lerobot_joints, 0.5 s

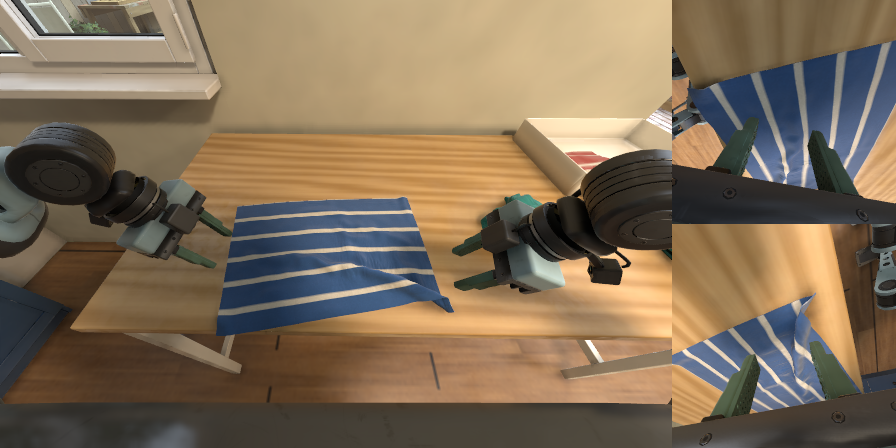R joints 129 70 -95 137 92 -68 -10, 399 -215 906, 18 33 -93, -97 23 -11, 53. L joints 114 65 -78 125 96 -75 -47, 441 219 905, 10 -36 -93, 95 -24 20, 53. Torso joints 348. Base. Head 0 50. Camera 211 0 1244, 64 0 -77, 0 -100 0
{"right_j1.pos": 129.3, "right_j2.pos": 70.2, "right_j3.pos": -94.7, "right_j4.pos": 137.4, "right_j5.pos": 91.5, "right_j6.pos": -68.1, "right_j7.pos": -10.3, "right_grip.pos": 48, "left_j1.pos": 114.0, "left_j2.pos": 65.3, "left_j3.pos": -78.2, "left_j4.pos": 125.3, "left_j5.pos": 96.0, "left_j6.pos": -75.0, "left_j7.pos": -46.7, "left_grip.pos": 48, "t1.pos": 348.4, "forward.pos": 0.0, "left.pos": 0.0, "turn_left.pos": 0.0, "pan.pos": 0.0, "tilt.pos": 50.1}

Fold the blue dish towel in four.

{"right_j1.pos": 129.9, "right_j2.pos": 56.0, "right_j3.pos": -92.5, "right_j4.pos": 137.5, "right_j5.pos": 88.9, "right_j6.pos": -74.2, "right_j7.pos": 21.5, "right_grip.pos": 48, "left_j1.pos": 116.5, "left_j2.pos": 49.8, "left_j3.pos": -78.7, "left_j4.pos": 108.2, "left_j5.pos": 96.4, "left_j6.pos": -82.9, "left_j7.pos": -63.6, "left_grip.pos": 48, "t1.pos": 350.9, "forward.pos": 0.0, "left.pos": -0.1, "turn_left.pos": 0.0, "pan.pos": 0.0, "tilt.pos": 50.0}
